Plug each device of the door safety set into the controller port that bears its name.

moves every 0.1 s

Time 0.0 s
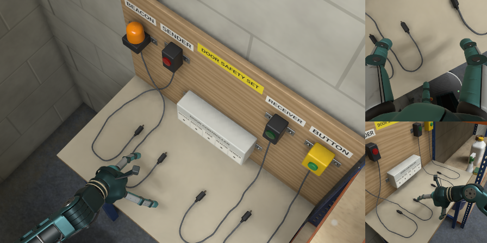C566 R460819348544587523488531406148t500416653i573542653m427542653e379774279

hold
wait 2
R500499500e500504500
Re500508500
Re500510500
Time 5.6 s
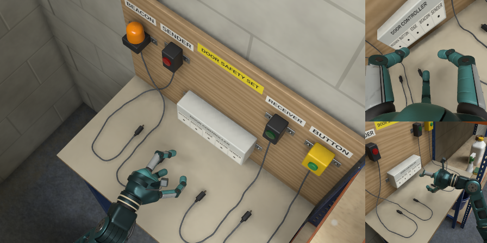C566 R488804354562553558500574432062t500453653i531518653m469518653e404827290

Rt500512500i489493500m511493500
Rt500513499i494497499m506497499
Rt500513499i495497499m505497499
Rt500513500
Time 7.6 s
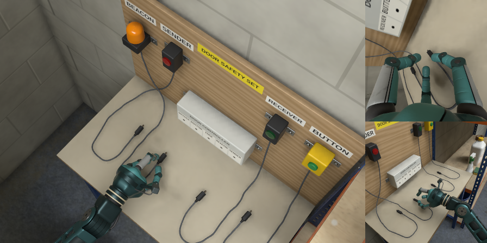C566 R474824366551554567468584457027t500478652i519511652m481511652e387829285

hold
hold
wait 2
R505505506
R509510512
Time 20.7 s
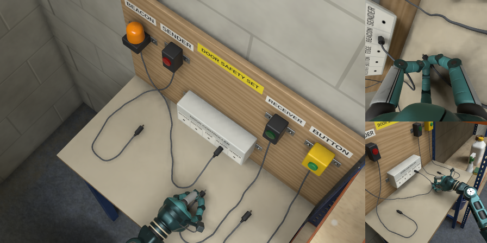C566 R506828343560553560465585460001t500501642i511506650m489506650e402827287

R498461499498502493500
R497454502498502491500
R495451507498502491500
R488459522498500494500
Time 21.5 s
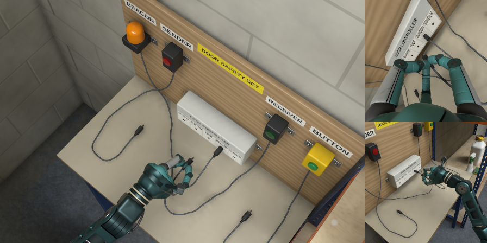C566 R496802360565549558476586455001t500501642i511507650m489506650e405826294

R478501550498495505500
R483505546498497505500
R489508540497498506500
R496512533497500506500
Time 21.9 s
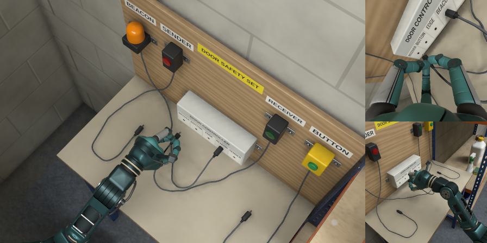C566 R488804379558555559472582451001t500501642i511506650m489506650e407824302

R501513526497501505500
R503511516497501504500
R502506508
R501502503499500501500
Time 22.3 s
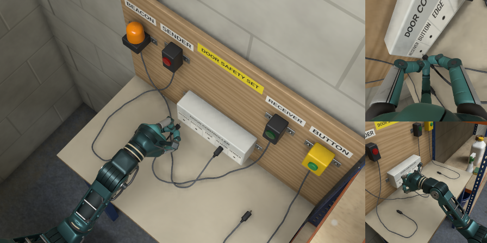C566 R489809387556561557467579448001t500501642i511506650m489506650e410822307

hold
hold
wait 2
R502501502
R504503504
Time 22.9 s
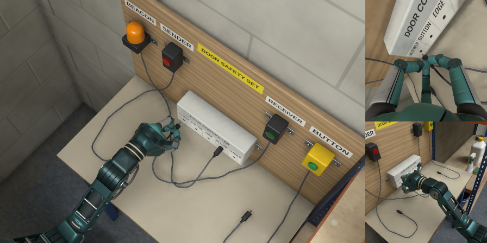C566 R489809388555561556467578448001t500501642i511506650m489506650e410822307

R505502505
R504501505
R504499504
R503500504
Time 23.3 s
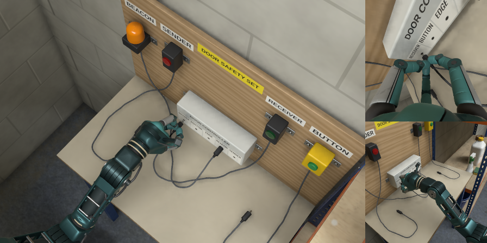C566 R491810390555561556467578447001t500501642i511506650m489506650e411821308

R504499505
R504499505
R505499506
R505499507
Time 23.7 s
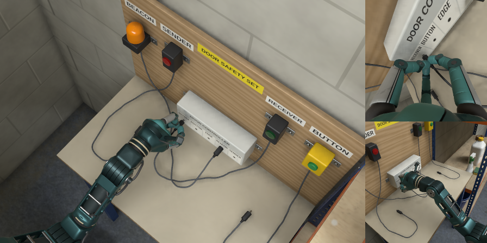C566 R492809391555562556467578447001t500501642i511507650m489506650e413820310

R506499508
R506499508
R506500507
hold
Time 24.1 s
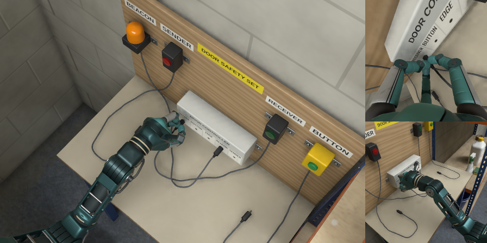C566 R492809391555562556466578447002t500502642i511507650m489506650e413820311

hold
R506500508
R507500509
R507500509
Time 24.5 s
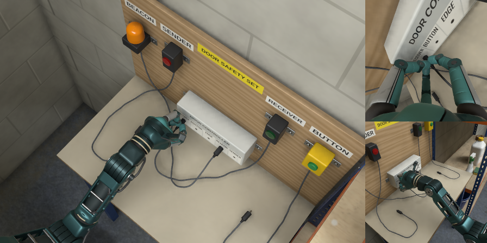C566 R493809392555562556466577447002t500502642i511507650m489506650e414819311

R506498508
hold
hold
R505499506
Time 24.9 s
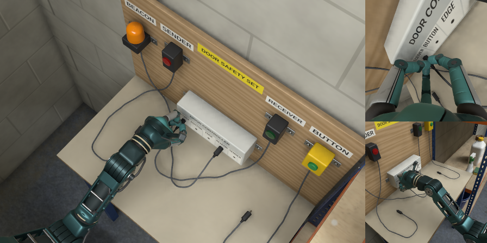C566 R493809392555563555466577447002t500502642i511507650m489506650e414819311

R503499503
R501499501
R499499499
R499499498
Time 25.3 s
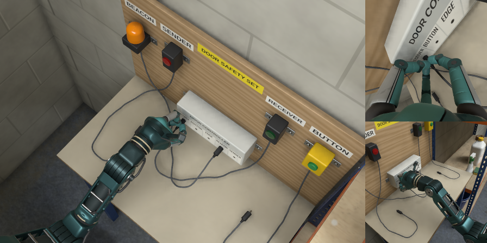C566 R493809392555562556467578447002t500502642i511507650m489506650e413820311

hold
R499499499
hold
Rt500504497i477487483m523487483
Rt500501499i492495495m508495495
Rt500499500i501500500m499500500
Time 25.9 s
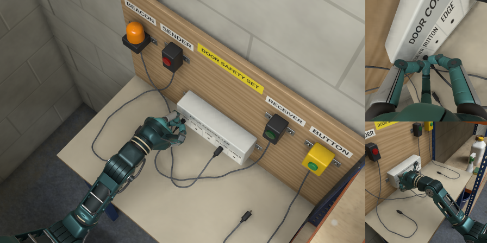C566 R493809392555561556467578448002t500501642i511507650m489506650e413820310

Rt500499500i501501500
Rt500498500i502501500m499501500
Rt500498501m499501500
Ri501501500
Rt500499500m499501500
R500500499501499500500t500499500i502501500m498501500
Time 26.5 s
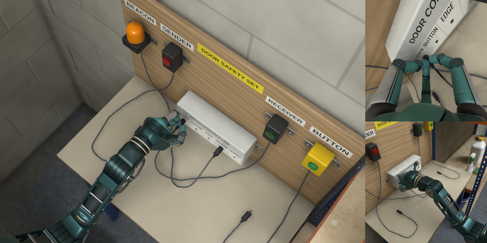C566 R493809392555561556467578448006t500499643i514508650m486508651e413820310

R498499497502498498500t500499500
R496496494503497495500t500498500i502501500m498501500
R493493492504497493500i499500500
R492491490504496493500t500492505i501500501m499501501
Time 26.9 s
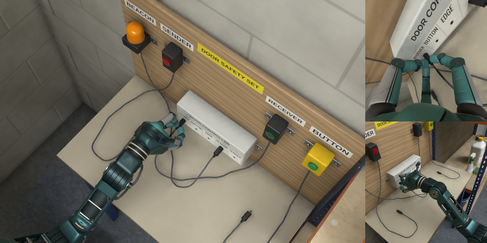C566 R491807389557555561474583450010t500497643i515509650m484509651e411822307

R490488488506496491500t500487507i502501501m498501501
R488487486508496489500t500486507i503502502m498501502
R482489487510496489500t500490504m498501501
R477492490511496490500t500494503m498501501
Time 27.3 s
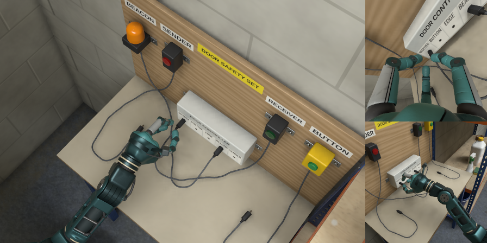C566 R485802384560539570489591459024t500481651i518510652m482510652e405825300

R472498494511497493500
R470503498510498496500t500498501
R469506501509499499500
R468508503508499501500t500499500
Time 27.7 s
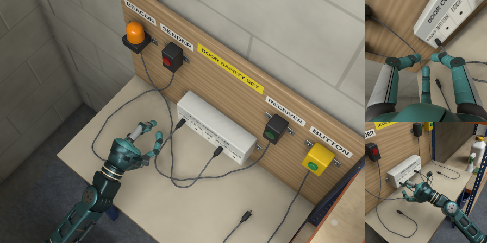C566 R473803384560526576495596471026t500479652i518511652m481511653e394828292

R470510504506500503500
R473511504504501504500
R478512504502501505500
R483512504501501505500
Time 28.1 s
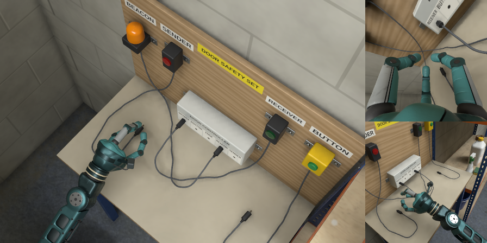C566 R462808385559526576488596476026t500478652i518511652m481511653e388829287

R487512504500501505500
R488514504498501506500
R489517505495500508500e498501499
R490518506493500508500
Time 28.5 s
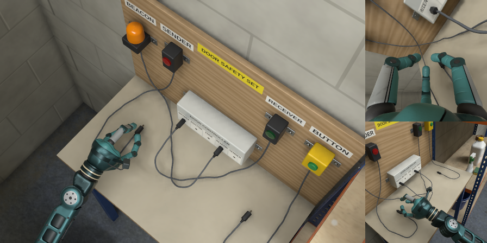C566 R458813386559532574481595474026t500478652i518511652m481511653e386828285

R491523508491499509500
R490523509489498509500
R492523508490498508500
R496516505493499505500
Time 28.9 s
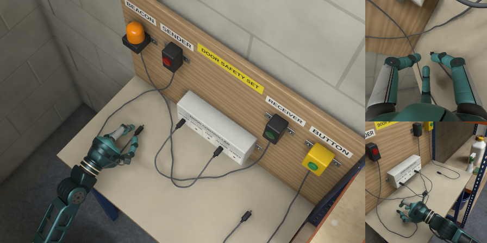C566 R455822389553547570471588463026t500478652i518511652m481511653e387829287

R499508503496499502500
R500504501498499501500
R500502500
hold
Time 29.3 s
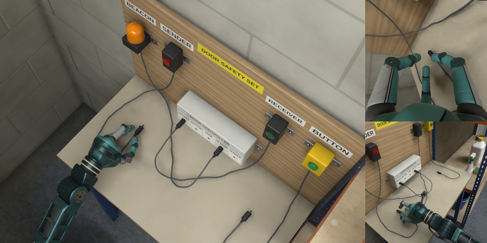C566 R455824390552550570470587460026t500478652i518511652m481511653e388829288

hold
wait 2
R505505506
R509510512500501500500
R510513514
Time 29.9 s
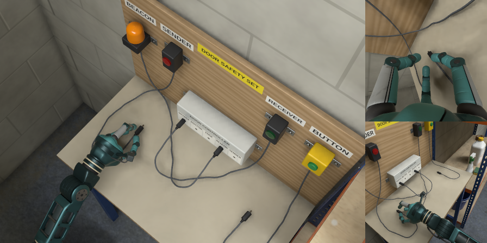C566 R457826392552550569470587460026t500478652i518511652m481511653e389829290

R508513512
R506512508
R504510504499500500500t500503500i498499500m503498500
R502507501t500504499i496497498m505497498
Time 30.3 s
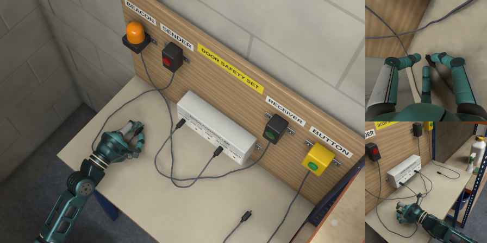C566 R460831395552550569470587460025t500479652i518510652m482511653e391829293

R501505500t500511495i486492493m514492493
R500504500t500504500i497498500m503498500
R500504500i504502502m496502502
Rt500499502
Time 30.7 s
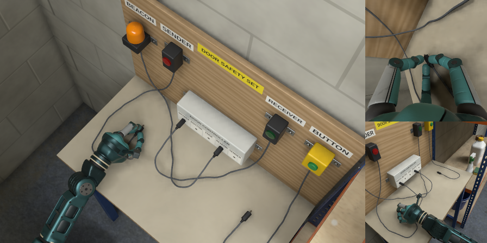C566 R460832395553550569470587460013t500485651i513507651m487507651e391829293

Rt500506497i491495495m510494495
Rt500516490i477487485m523487485
R500502500t500517489i474485482m526485482
Rt500514491i472484479m528484478
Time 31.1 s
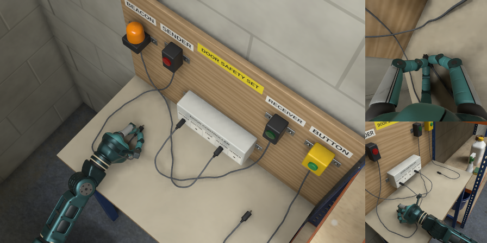C566 R460832395552550569470586460002t500499644i512507650m488507650e391829293

Ri470483476m530483475
Ri470483475
Rt500505497m530483475
hold
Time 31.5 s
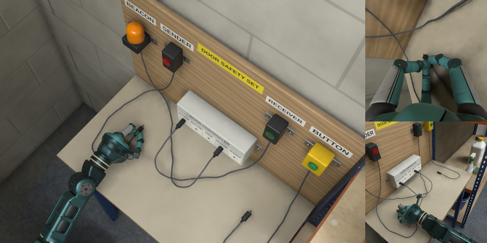C566 R460832395553550569470587460001t500501643i511507650m489506650e391829293

Ri470483475
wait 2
R500492499503499499500m530483474
R500482498506498497500m531483474
R501473496508498495500t500505496i470484476m530484475
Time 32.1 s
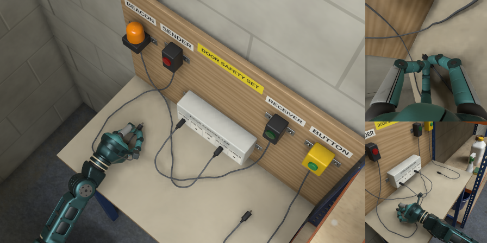C566 R460828395552545572473589464001t500502642i511506650m489506650e390829292

R502471495508498495500i470484476m530484475
R504473494507498495500i470484476m530484475
R505478494506499496500i470484475m530484475
R506484495504500497500i470484475m530484475
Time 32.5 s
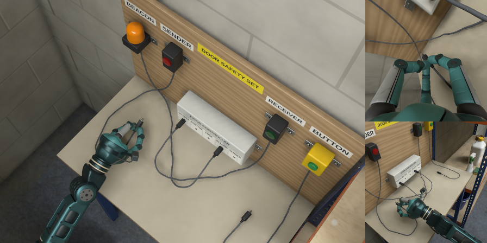C566 R461818393554535577479594472002t500502642i511506650m489506650e390829291

R504489497503500498500i470484475m530484475
Ri470484475m530484475
Ri470484475m530484475
Ri470484475m530484475
Ri470484475m530484475
Ri470484475m530484475
R501498499501500499500i470484475m530484475
